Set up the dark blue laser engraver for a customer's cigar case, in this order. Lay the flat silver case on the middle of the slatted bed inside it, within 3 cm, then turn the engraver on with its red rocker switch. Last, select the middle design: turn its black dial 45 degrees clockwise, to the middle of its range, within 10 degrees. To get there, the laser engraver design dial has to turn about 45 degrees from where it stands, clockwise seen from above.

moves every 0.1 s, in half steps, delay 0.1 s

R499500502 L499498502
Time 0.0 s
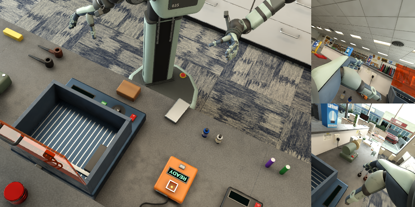C558 R449715452481591463412500547081t513490603i518589604m503590605r489590602e518666520 L577738457417504445450537578081t513510603i518411604m503411605r489410602e656723529

hold
Ri501500500r500491501
Rm501500500r500464495 L498500503
R498498503i502500500m502500500r502447472
Rr502458456
Rr502482465
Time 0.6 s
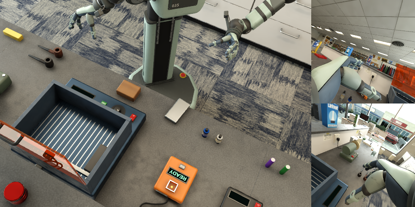C558 R449715452481591463411500547081t513490603i519589604m505590605r490542586e518666520 L577738457417504445450537578081t513510603i518411604m503411605r489410602e656723529

Rr501497483
Rr500499494
R499500502r500500495
R508510498501496503500
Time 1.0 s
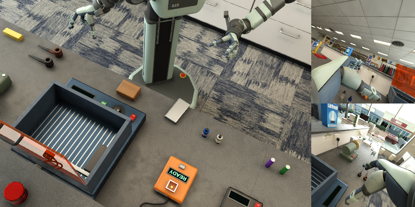C558 R449715452481591463411500547081t513489603i520589604m505590605r492533558e518666520 L577738457417504445450537578081t513510603i518411604m503411605r489410602e656723529

R523526493501490505500
R539542488503482511500e505500507
R555556486504474516500e495496509
R563564483505470519500e491496504
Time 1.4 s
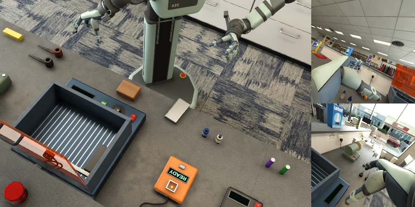C558 R455722450479590463407494537081t513489603i520589604m505590605r491534555e519666522 L577738457417504445450537578081t513510603i518411604m503411605r489410602e656723529

R567566484505470519500e491498492
R570562483504470516500e492500482
R574560485506470517500e495504469
R577558487505468519500e498510460
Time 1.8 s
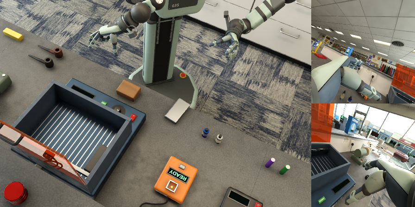C558 R470736446474588461403479515081t513489603i520589604m505590605r491534555e517666519 L577738457417504445450537578081t513510603i518411604m503411605r489410602e656723529

R579556488505468519500e504516454
R572550491506470517500e509520452
R562540492507470516500e509520457
R551530495510468515500e507516465
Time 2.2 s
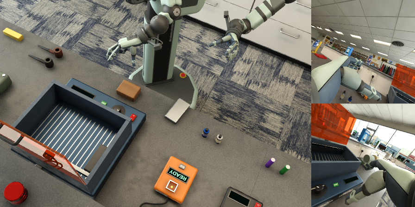C558 R486747443471586458407465492081t513489603i520589604m505590605r491534555e518670510 L577738457417504445450537578081t513510603i518411604m503411605r489410602e656723529

R543524497510468515500e504514473
R539520497510468515500e503514474
R539520497510468515500e503514474
R538518499510470515500e510514483
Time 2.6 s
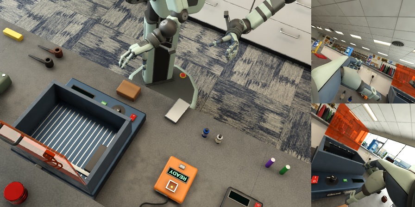C558 R496753442471586458417456467081t513489603i520589604m505590605r491534555e519672504 L577738458417504445450537578081t513510603i518411604m503411605r489410602e656723529

R538518499510470515500
R538516499511468513500
R540516498513468514500
R539514500510468515500
